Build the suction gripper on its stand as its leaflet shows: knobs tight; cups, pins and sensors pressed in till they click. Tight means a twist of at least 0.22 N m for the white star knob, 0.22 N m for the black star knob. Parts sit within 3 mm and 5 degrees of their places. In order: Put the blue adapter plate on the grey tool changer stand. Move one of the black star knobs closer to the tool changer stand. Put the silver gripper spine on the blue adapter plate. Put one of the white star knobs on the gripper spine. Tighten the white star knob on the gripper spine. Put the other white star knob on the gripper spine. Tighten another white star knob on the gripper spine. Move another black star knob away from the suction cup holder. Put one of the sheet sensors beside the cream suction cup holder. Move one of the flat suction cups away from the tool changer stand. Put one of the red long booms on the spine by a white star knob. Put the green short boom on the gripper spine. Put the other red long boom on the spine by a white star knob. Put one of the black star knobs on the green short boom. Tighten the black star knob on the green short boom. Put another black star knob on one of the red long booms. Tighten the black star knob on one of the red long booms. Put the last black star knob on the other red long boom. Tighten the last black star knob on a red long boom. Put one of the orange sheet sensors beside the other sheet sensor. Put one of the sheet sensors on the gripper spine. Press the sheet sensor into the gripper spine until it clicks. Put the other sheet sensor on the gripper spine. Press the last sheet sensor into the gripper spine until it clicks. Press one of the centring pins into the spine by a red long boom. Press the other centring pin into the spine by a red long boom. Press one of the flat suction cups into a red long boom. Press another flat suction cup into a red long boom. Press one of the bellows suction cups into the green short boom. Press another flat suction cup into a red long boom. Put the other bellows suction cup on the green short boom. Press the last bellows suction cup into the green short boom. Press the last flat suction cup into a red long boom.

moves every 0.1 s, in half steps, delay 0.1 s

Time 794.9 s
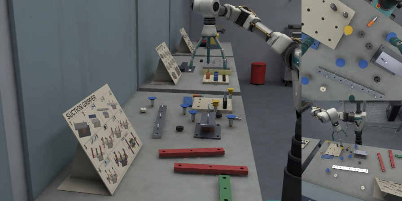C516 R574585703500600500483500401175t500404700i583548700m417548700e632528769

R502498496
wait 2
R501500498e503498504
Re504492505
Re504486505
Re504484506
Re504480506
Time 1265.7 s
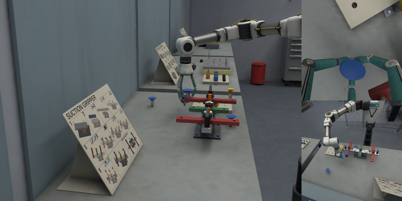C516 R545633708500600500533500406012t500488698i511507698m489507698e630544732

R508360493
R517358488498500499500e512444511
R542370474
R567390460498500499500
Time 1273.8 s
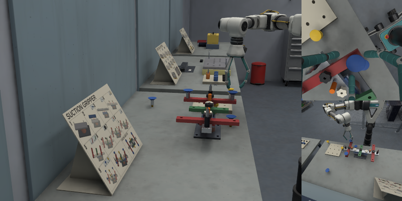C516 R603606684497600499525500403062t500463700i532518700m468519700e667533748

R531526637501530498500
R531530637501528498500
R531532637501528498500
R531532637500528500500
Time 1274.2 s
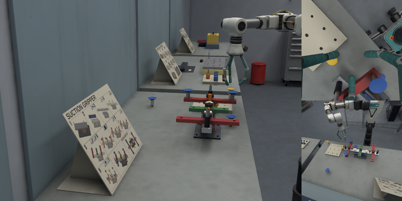C516 R607610706498600499508500400062t500463700i532518700m468519700e687534749

R531532637500528500500
R534532636501528498500
R533530638503528499500
R533530638503528499500
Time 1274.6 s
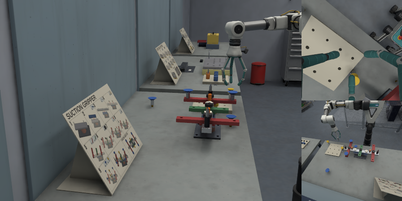C516 R612615730499600499492499400062t500463700i532518700m468519700e700533748

R531530637503528499500
R532532635503528499500
R530532634503528499500
R531534633503528499500
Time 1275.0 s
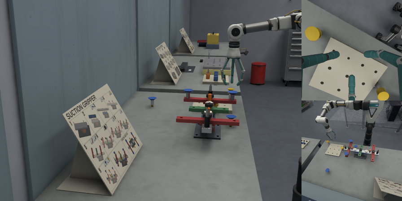C516 R618621753500600499476499403062t500463700i532518700m468519700e706533746

R530534625503526499500
R525534600502522501500
R517532572502518501500
R510522539
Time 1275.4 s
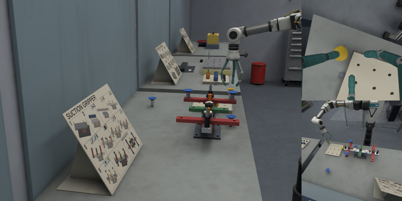C516 R622627775500600499462499408062t500463700i532518700m468519700e705533747

hold
hold
hold
hold
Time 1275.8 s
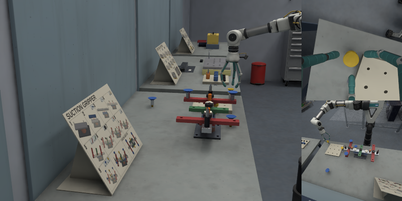C516 R623630780500600500457500410062t500463700i532518700m468519700e704533747

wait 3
R500496496
hold
hold
R499520497t500504499i495498499m504497499
R498542499t500516496i480489495m520488495
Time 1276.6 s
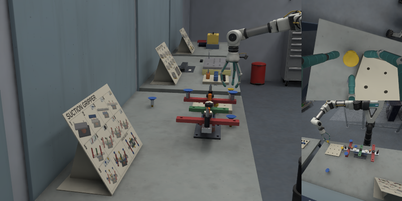C516 R623630780500600500457500410061t500463700i532518700m468519700e704533747

R501562498t500504499i494497499m505497499
R500566500t500497501i504502501m496502501
R502566496t500491503i511506503m489506503
R502558496t500496501i506503501m495503501
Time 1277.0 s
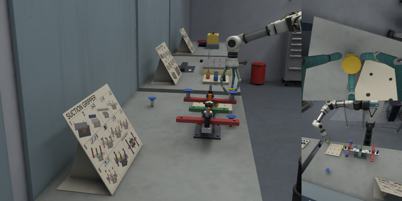C516 R623641780500600500458500409050t500468699i526515699m473515699e701534748

R502536496
R502516496
hold
hold
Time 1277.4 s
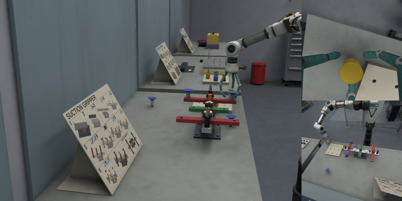C516 R623647780500600500457500410056t500465699i530517699m470517699e698535748

hold
Rt500505500i495497500m504498500
Rt500511500i490495500m509495500
Rt500512500i490494500m510494500
Rt500511500i490494500m510494500
Rt500511500i490494500m510495500
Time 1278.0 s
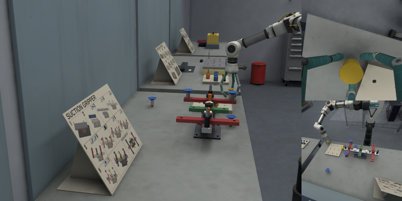C516 R623647780500600500457500410038t500475699i521513699m478513699e698535748

Rt500501500i499499500m501500500
Rt500505499i493496498m507496498
Rt500502500i498499500m501499500
Ri497498501m503498501
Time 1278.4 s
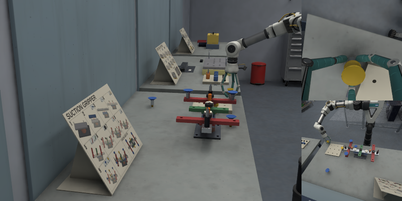C516 R623647780500600500457500410023t500482699i515508699m484509699e698535748

Rt500501500i499500500m501500500
Rt500506497i491495496m509495496
Rt500512495i483491492m517491492
Rt500515495i481489492m519489492
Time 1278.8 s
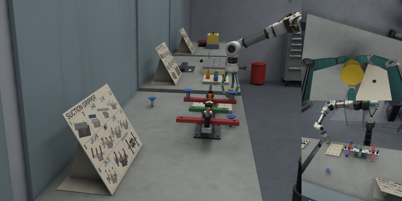C516 R623647780500600500457500410017t500485699i512507699m487508699e698535748

Rt500514495
R502486496
R502466496i482490492
R502450496t500512496
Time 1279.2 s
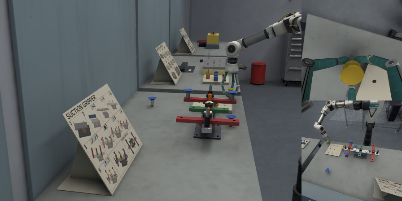C516 R623647780500600500457500410013t500487698i511506698m488507698e698535748

R502444496
R502456496
R501472498
hold
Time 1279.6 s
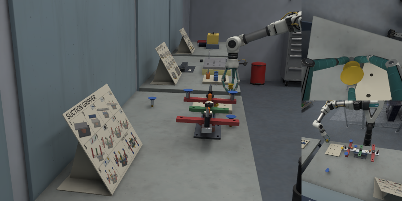C516 R623639780500600500457500410013t500487698i511506698m489506698e701534748

hold
hold
R497472487500498500500
R494448472500492500500
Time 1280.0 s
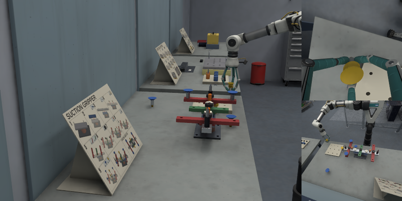C516 R623638780500600500457500410012t500487698i511506698m489506698e701534747

R485430441500488500500
R476430409500484500500
R467440384498482499500
R463450374498482499500i482489492m517492493
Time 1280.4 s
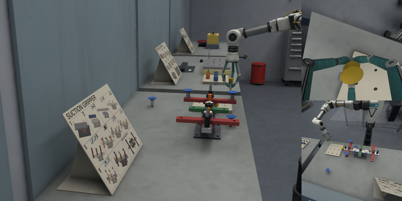C516 R620628770500600500464500407012t500487698i511506698m489506698e704532747

R462458368498482499500
R462462366498482499500
R462462366498482499500
R462462366498482499500
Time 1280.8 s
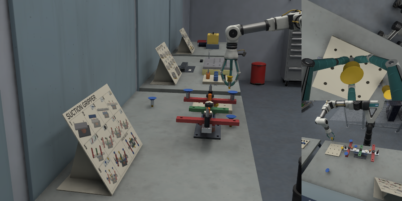C516 R613621749500600500474500404012t500487698i511506698m489506698e702532747

R463464365498482499500
R462464366498482499500
R462464366497482501500
R462462366497482501500
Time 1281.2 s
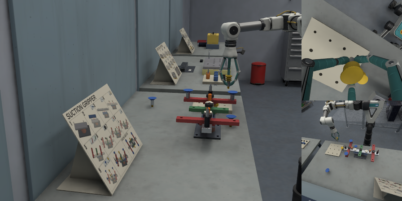C516 R607615727500600499484499401012t500487698i511506698m489506698e694534749

R464462367497482501500e419508504
R465462366498482499500e408500500
R462464366500484500500e400502494
R462464366500484500500e391500489
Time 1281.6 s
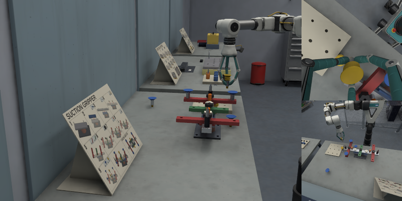C516 R600610705500600498494498400012t500487698i511506698m489506698e679536749

R462464366500484500500e389504484
R464464367498482499500
R462462366497482501500
R463464365497482501500
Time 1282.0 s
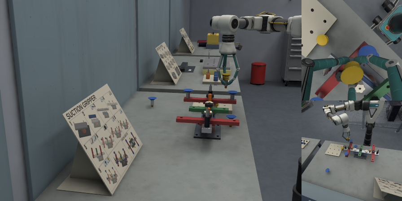C516 R594604683501600499504498400012t500487698i511506698m489506698e659536746

R462464366497482501500
R464464367497482501500
R464472367497482501500
R466484373499482502500e391492427
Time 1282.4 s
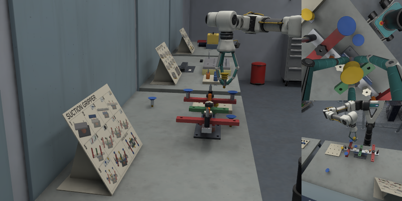C516 R587599661500600497514497401012t500487698i511506698m489506698e637536737

R469512385499480502500
R475538404499480502500
R485566432497480501500
R492578458497484501500
